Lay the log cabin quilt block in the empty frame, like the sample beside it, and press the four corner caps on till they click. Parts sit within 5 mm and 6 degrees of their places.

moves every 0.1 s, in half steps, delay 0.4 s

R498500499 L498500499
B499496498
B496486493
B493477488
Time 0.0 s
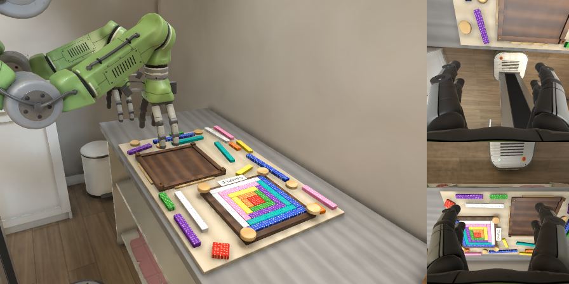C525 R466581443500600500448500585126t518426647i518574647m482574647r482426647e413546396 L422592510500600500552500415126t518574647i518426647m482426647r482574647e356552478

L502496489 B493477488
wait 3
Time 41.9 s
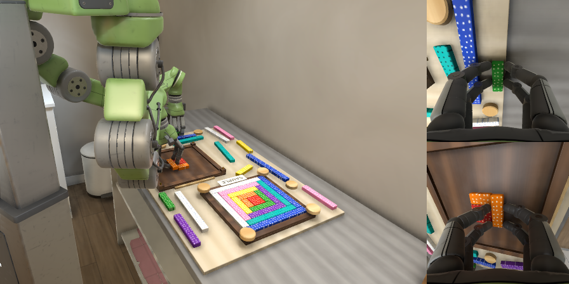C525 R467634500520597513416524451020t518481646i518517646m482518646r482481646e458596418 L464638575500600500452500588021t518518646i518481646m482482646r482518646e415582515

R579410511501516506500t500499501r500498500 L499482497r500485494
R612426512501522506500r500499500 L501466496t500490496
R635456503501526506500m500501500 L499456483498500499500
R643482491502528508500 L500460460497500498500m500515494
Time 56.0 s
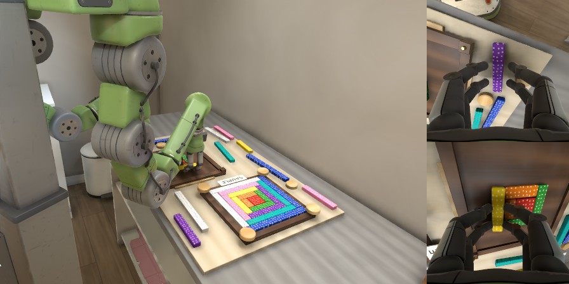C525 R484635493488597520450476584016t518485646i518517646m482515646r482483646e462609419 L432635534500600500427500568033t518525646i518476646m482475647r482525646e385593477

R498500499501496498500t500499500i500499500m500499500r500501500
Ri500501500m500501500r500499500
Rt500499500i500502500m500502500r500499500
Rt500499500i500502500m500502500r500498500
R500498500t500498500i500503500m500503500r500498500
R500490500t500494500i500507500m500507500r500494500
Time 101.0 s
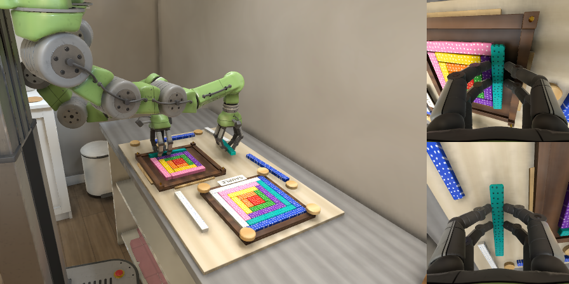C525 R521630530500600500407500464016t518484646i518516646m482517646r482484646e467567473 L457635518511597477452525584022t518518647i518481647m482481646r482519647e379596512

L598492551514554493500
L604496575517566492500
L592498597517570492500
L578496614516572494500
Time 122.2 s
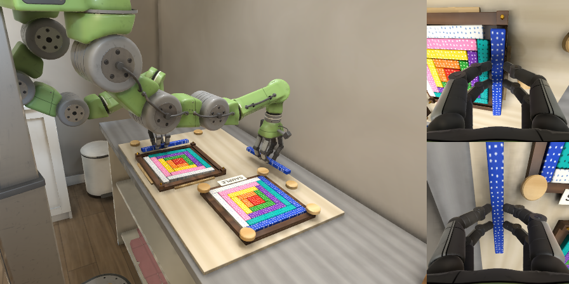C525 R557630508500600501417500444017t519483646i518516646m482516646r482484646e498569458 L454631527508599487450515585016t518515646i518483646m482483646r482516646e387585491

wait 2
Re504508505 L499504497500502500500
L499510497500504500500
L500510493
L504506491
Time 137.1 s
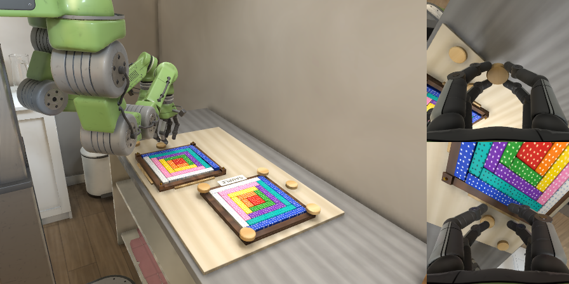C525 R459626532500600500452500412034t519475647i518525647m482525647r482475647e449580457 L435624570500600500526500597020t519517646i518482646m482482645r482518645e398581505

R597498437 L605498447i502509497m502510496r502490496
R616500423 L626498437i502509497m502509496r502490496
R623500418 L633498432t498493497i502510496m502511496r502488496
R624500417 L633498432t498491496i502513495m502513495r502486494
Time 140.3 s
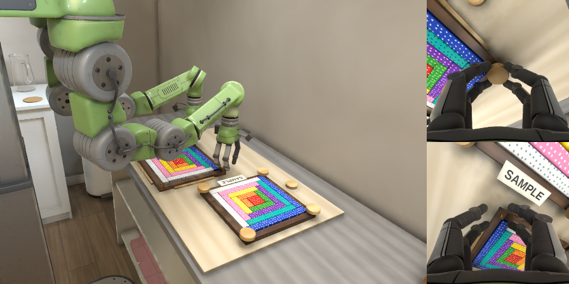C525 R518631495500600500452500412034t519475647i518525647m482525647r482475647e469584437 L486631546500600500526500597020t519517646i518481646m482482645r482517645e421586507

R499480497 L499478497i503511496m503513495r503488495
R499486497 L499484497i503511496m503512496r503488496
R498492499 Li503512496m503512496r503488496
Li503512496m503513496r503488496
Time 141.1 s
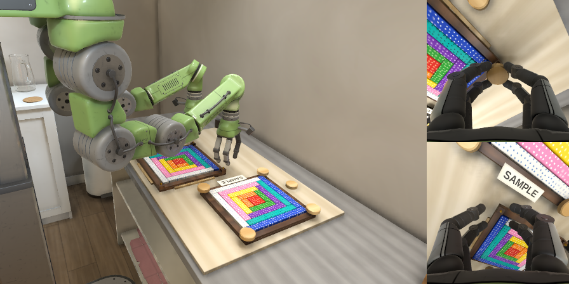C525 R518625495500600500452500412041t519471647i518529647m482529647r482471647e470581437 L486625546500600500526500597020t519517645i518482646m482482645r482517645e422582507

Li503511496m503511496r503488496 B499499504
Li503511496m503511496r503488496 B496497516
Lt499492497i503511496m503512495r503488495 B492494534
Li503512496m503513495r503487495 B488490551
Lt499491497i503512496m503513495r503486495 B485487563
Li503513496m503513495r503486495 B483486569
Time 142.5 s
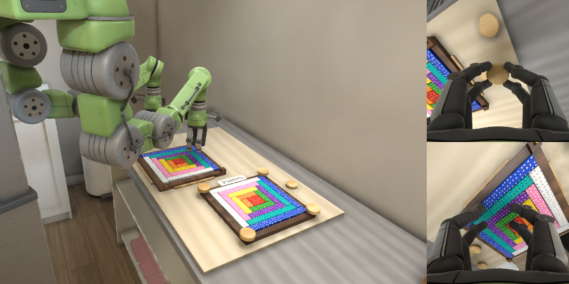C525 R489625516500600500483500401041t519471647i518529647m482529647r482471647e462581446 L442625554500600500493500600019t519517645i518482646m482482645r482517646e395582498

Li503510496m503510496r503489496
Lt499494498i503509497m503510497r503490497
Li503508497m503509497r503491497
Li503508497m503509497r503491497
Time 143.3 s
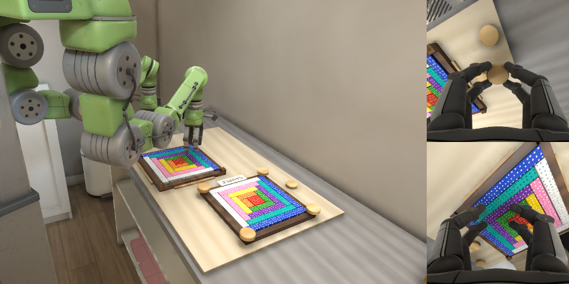C525 R487625517500600500485500401041t519471647i518529647m482529647r482471647e461581447 L439625554500600500491500600020t519517646i518481646m482482645r482518646e392582496

R486498507 L480496501500508500500i503508497m503508497r503492497
R470498521500502500500 L458494506500518500500i503508497m503508497r503491497
R446498539500504500500 L424494514500532500500t499494498i503508498m503509497r503491497
R425500556500506500500 L401496519500542500500i503508497m503510497r503490496
R411498566500506500500 L406498519500540500500t499493498i504510497m503511497r503489496
R406498570500506500500 L429498513500530500500t499492497i504512496m504512496r504487495
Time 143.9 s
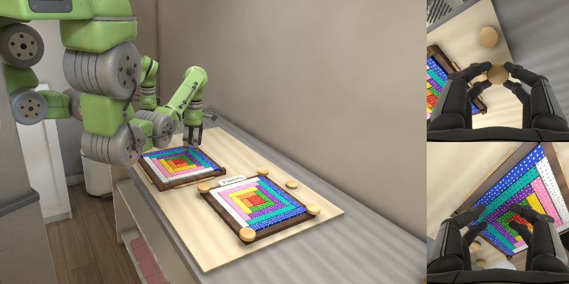C525 R486625518500600500485500401041t519471647i518529647m482529647r482471647e461581447 L438625554500600500493500600020t519518646i518482646m482482645r482518646e392582496

R408500571503506499500 L461498505502516501500t499491496i504513495m504514494r504486494
R415508564503506499500 L486498500501506503500t499494498i504508497m503509497r503491497
R431526550502506501500 Lt499495498i503508497m503508497r503492497
R451542535 Li503509497m503509497r503491497
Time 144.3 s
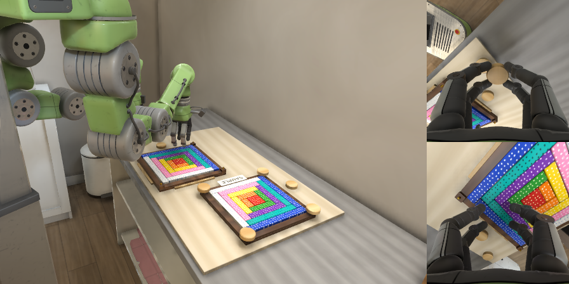C525 R473625529500600499482499402041t519471647i518529647m482529647r482471647e457580455 L421624558501600500518500598020t519517646i518482646m482482645r482517645e384581493

R476546518 Lt499494498i504509497m503510497r503491497
R492538504 Li504510497m504511497r504490497
R501522498 Li504510496m504511496r504490496
Li504510497m504511496r504490497
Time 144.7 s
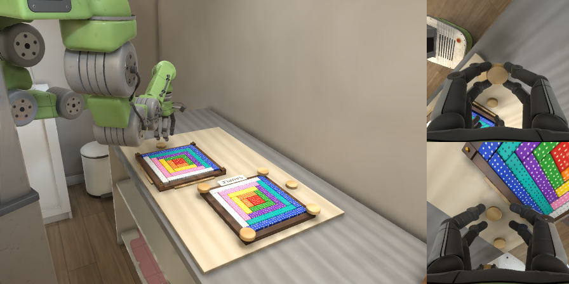C525 R457626541501600499478500402041t519471647i518529647m482529647r482471647e450577466 L416624559500600500526500597020t519517646i518481646m482482645r482517645e382581492

Li504509497m504510496r504490496
Li504509497m504510496r504490496
R499502497t500504500i500496500m500496500r500504500 Li504509497m504509496r504490496
R501514498t500509500i500491500m500490500r500506500 Li504509498m504510497r504490497
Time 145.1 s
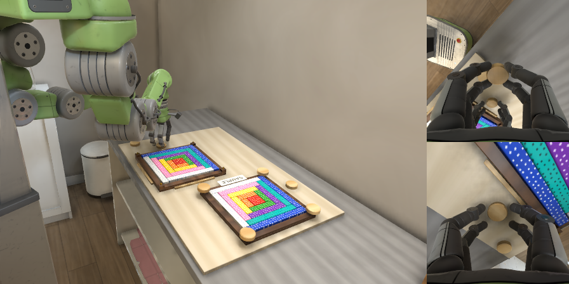C525 R452635545500600499477499403041t519471647i518529647m482529647r482471647e449579468 L416624559500600500525500597020t519518646i518482646m482482646r482518645e382581492

R502524497t500505500i500495500m500494500 Lt499493497i504509497m504510497r504490497
R502518497503502499500t500505500i500495500m500494500r500506500 Li504510496m504511496r504489496
Rt500504500i500496500m500496500r500506500 Li504510496m504511496r504489496
R501500496500500500500t500509497i500487496m500486496r500512496 Li504510496m504511496r504489496
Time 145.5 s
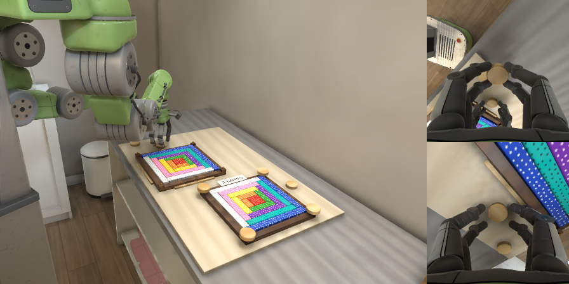C525 R452635545500600500477500403041t519471647i518529647m482529647r482471647e449579468 L416624559500600500525500597020t519518646i518482646m482482645r482518645e382581492

Rt500518492i500474489m500472488r500525489 Lt499493497i504510496m504511496r504489496
Rt500521490i500470485m500467484r500529485 Li504511497m504512496r504488496
R500494500t499516493i500477489m500476489r500523489 Lt499492497i504511496m504512495r504488495
R499474497t498512495i500481492m500481492r500520491 Lt499491497i504512496m504513495r504487495
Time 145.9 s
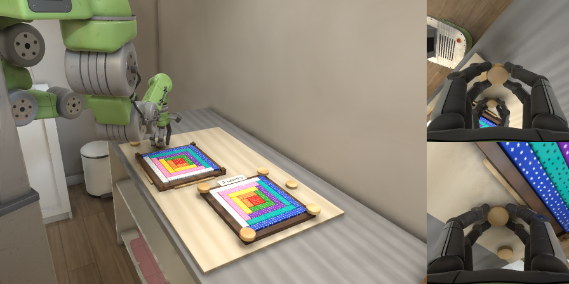C525 R452639545500600501476501403025t519480647i518521647m482522647r482479647e449581467 L416624559500600500525500597020t519517645i518482645m482482645r482518645e382581492

R500454493t498510496i500483494m500483493r500518493 Li504513496m504514495r504486495
R504446476i500485495m500484494r500517494 Li504513495m504514495r504487495
R506450454t499509496i500486494m500485494r500516494 Li504513495m504513495r504487495
R513470418t499509497i500486494m500486494r500515494 Li504512496m504513496r504487496
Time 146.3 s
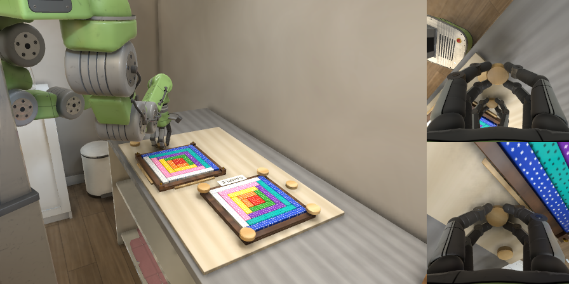C525 R452639545500600500477500403016t520484645i518516645m482516645r482482645e449580467 L416624559500600500525500597020t519517645i518482646m482482645r482517645e382581492

R517488387t498508497i500487495m500486495r500514495 Lt499492497i504511496m504513496r504488496
R519500366498502499500m500487495 Li504511496m504512496r504488496
R519500359i501488496 Li504511496m504512495r504488495
R520500357497502501500t499508497 Li504511497m504512496r504488496
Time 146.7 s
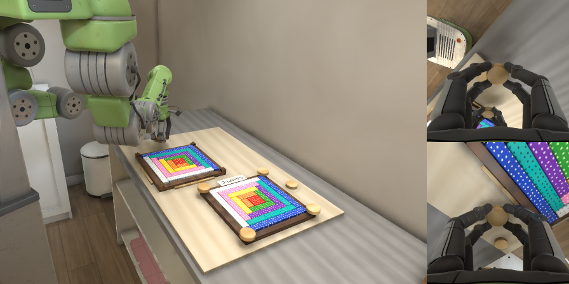C525 R453630541500600501477501403017t520484645i518517646m482517646r482481646e449580464 L416624559500600500525500597019t519517645i518482645m482482645r482517645e382581492

R521500356 Li504510497m504512496r504488496
R523502357 Lt499493497i504510496m504511496r504489496
R522502358 Li504511496m504511495r504489496
R520502360m501488495r501513495e481486373 Li504510496m504511495r504489496e502502501
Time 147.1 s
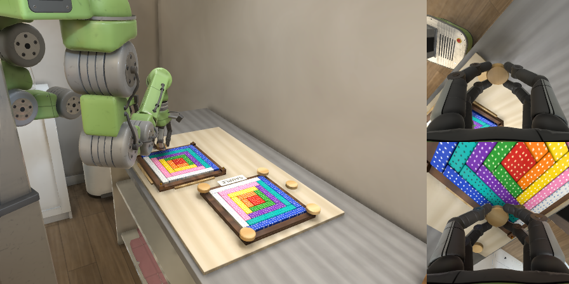C525 R456628520501600502476502403017t519483645i518517645m482517646r482481646e449588441 L416624559500600500525500597019t519517645i518482645m482482645r482517645e382580492

R518504368m501488495r501513495 Li504510497m504512496r504489496
R514508392m501488495r501513495 Lt499492497i504512495m504513495r504487495
R510512423i501488495m501487495r501513495 Lt499491497i504513495m504514495r504486495
R506512458i501488495m501487495r501514495 Li504513495m504514495r504486495
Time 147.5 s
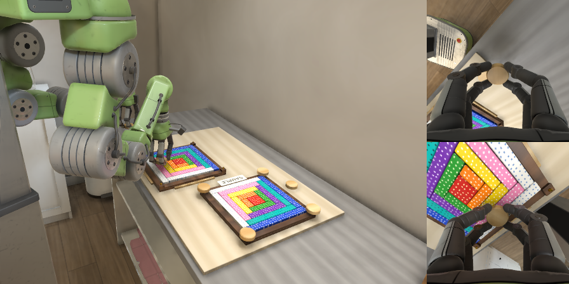C525 R461628488500600502475502403018t519483645i518517646m482517646r482481646e448590415 L416624559500600500525500597020t519517645i518482646m482482645r482517645e382580493

R504512483 Li504513496m504514495r504486495
R501506496498502499500i501487495m501486495r501515495 Li504513496m504514495r504486495
Li504512496m504513495r504486495
Rt499509497i501487495m501486495r501515494 Li504512495m504513495r504487495
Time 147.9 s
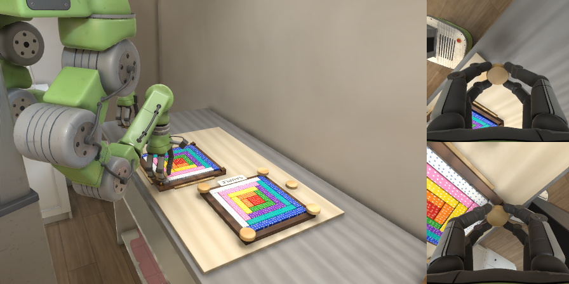C525 R464629467500600502475502403018t519483645i518517646m482517646r482481646e443588394 L416624559500600500525500597019t519517645i518482645m482482645r482517645e382581493

Ri501487495m501486495r501515494 Lt499492497i504512495m504513495r504487495
Ri501487495m501486495r501515494 Li504512496m504512496r504488496
Rt498508497i501487495m501486495r501514495 Li504511496m504512496r504488496
R498500499i501488495m501487495r501514495 Li504511496m504512496r504487496
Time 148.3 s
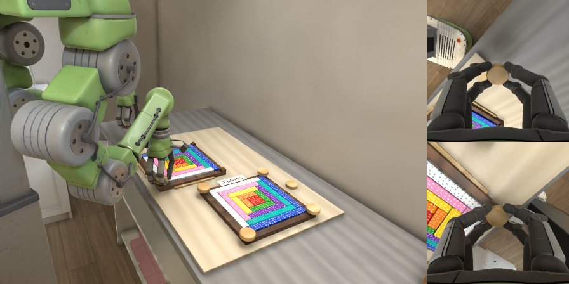C525 R464631464500600500474501403018t519483645i518517645m482517646r482481646e442589393 L416624559500600500525500597019t519517645i518482646m482482645r482517645e382581493

R497500501i501488496m501488496r501513495 Li504511496m504512495r504487495
Rt499507497i501489496m501488496r501513495 Li504511496m504512495r504487495
Ri501489496m501488496r501513496 Li504511496m504512496r504488495
R499500497i501489496m501488496r501512496 Li504511496m504512496r504488495
Rt499508497i501488495m501487495r501513495 Li504512496m504512496r504487495
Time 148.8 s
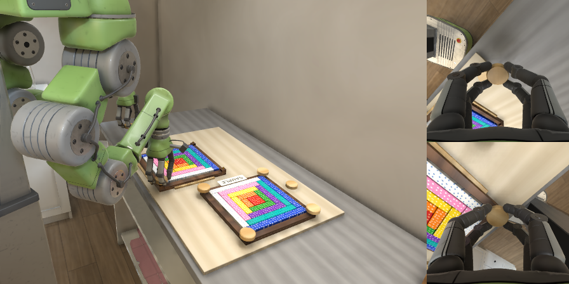C525 R464631464500600500474500403018t519483646i518517645m482517646r482481646e442589393 L416624559500600500525500597019t519517645i518482645m482482645r482517645e382581493

R499502497499500502500i501488495m501487495r501514495 Li504512496m504513496r504487496
R501506498i502487495m502486495r502514495 Li504512496m504513496r504487496
R501510498i502487496m502486495r502514495 Li504512496m504513495r504487495
R498512499t499509497i502487496m502486495r502515495 Li504512496m504513495r504487495
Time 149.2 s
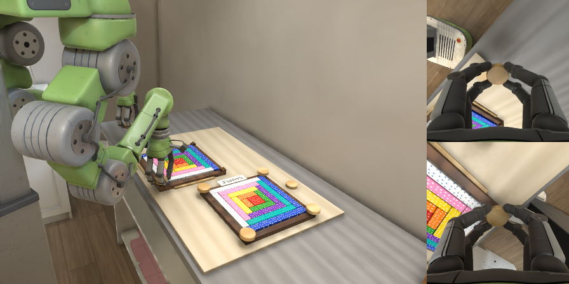C525 R464631464500600500474500403018t519483645i518517645m482517646r482481646e443589393 L416624559500600500525500597019t519517645i518482645m482482645r482517645e382581493

R498514499i502487496m502486495r502515495 Li504511496m504512495r504488495
R499516497i502487495m502486495r502514495 Li504511496m504512495r504488495
R499518497t498508497i502488495m502487495r502514495 Li504511497m504512496r504488496
R499522497499500502500t498507498i502489496m502488496r502512496 Li504511496m504512496r504488496
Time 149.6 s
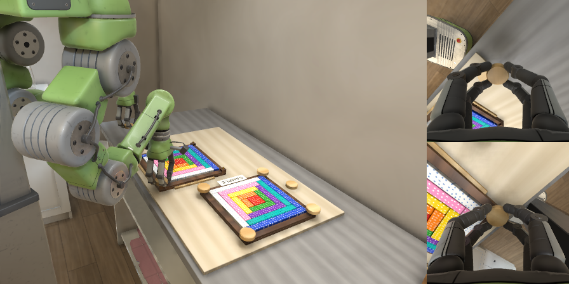C525 R464632464500600500474500403018t519483645i518517645m482517646r482481646e442589393 L416624559500600500525500597019t519517645i518482645m482482645r482517645e382581493

R499522497t498506498i502489496m502489496r502511496 Li504511496m504512496r504488495
R499522497t499507497i500487496m500486495r500513496 Li504512496m504512496r504488496
Rt499509496i500486495m500485494r500514495 Li504511496m504512495r504488495
Rt499510496i500484494m500483494r500515494 Li504511496m504512496r504488496
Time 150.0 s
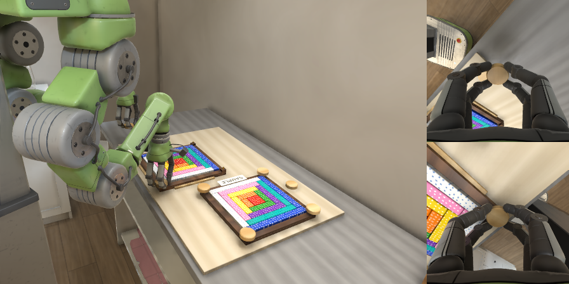C525 R464634464500600500474500403017t519484645i518517645m482517645r482482645e442591393 L416624559500600500525500597020t519517645i518482646m482482645r482517645e382581493

Rt499511496i500482493m500482493r500517494 Li504511496m504512496r504488496
R499506497t500505498i500491497m500491497r500508497 L504498491i504511496m504512496r504488496
R499500497t500499500i500500501m500500501r500500501 L511500476i504511496m504512496r504488496
R499494497i500501500m500501500r500499500 L521500449i504511496m504512495r504488495
R499492497t499498500i500502500m500502500r500499500 L534498419i504511496m504512495r504488495
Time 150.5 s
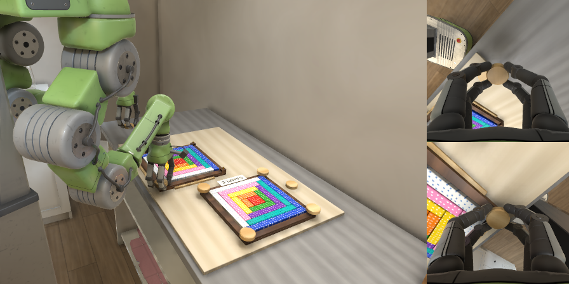C525 R464635464499600500474500403018t519484645i518518645m482518645r482482645e442591393 L416624559500600500525500597020t519517645i518482646m482482645r482517645e382581493

R499492497m500502500r500498500 L541498398i504511496m504512496r504488496
R499492497t500497500i500502500m500503500r500497500 L544498386t499491497i504514495m504514495r504486495
R499486497t500491500i500508500m500508500r500492500 L545500384t499489496i505516494m505517494r505483494
R499476497t500490501i500508501r500491501 L546502387t499487495i505519492m505519492r505481492
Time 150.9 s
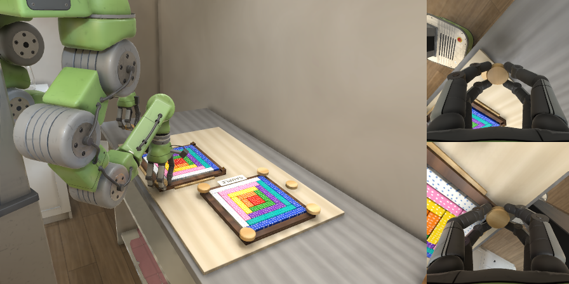C525 R464635464499600499474499403021t520482645i518519646m482519646r482481645e442591393 L418624554500600500525500597020t519517645i518482646m482482645r482517645e382582489

R511466505t499494501r500494501 L541512402498500499500t499488495i505518492m505519492r505482492
R524464514m500502501r500498501 L531524424i505517493m505517493r505482492
R555474529e513492549 L518532454t498489496i505516494m505517494r505483493
R591488541501498498500e523500570 L507530478t498491497i505513496m505513496r505486495e494516491
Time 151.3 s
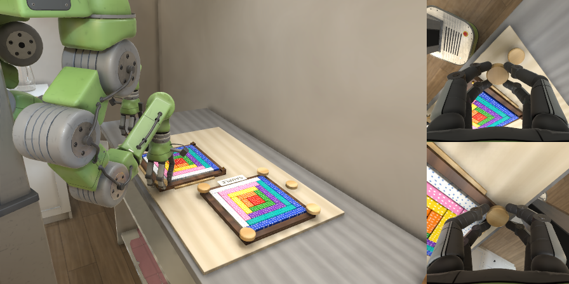C525 R464633464499600499474499403029t519477645i518523646m482523646r482477646e442590393 L427624532499600501525499597019t519517645i518482646m482482645r482517645e378584477

R617498544 L502522494t499494498i504510497m504510497r504489497e495506497
R632498539 Li504510496m504510496r504490496
R639500532 Li504510496m504511496r504490496
R644498525 Li504509497m504510497r504490497
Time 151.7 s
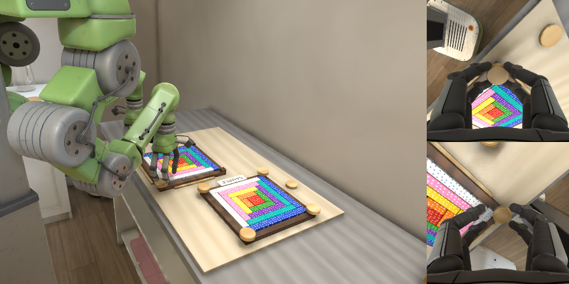C525 R470627467499600500475499403041t518471646i518528646m482529647r482471647e444587399 L434628516500600501525499597019t519517645i518482645m482483645r482517645e376588471

R644498518 Lt499494498i504509498m504510497r504490497
R644498514 Li504509497m504510496r504490496
R645498509502498497500 Li504509497m504510496r504490496
R644498507 Li504509497m504510497r504491497
